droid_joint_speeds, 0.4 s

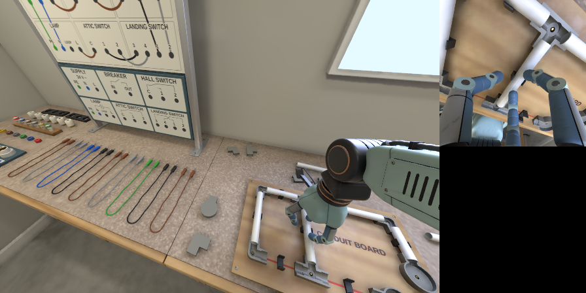R joints -4 -19 125 -2 60 103, 292 16 55, -1 -2 -100, -13 -99 2, 38, tips 0 -26 146, 24 14 149, -24 15 149. Torso joints 79. Base. Camera 87 224 483, 75 12 -65, 16 -99 0

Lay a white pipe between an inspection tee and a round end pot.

[0.22, 0.37, -0.51, 0.05, 0.13, -1.09, 0.74, 0.000, 0.000, 0.000, -0.011, -0.006, -0.008, 0.011, -0.008, -0.008, 0.001, 0.000, 0.000, 0.000]
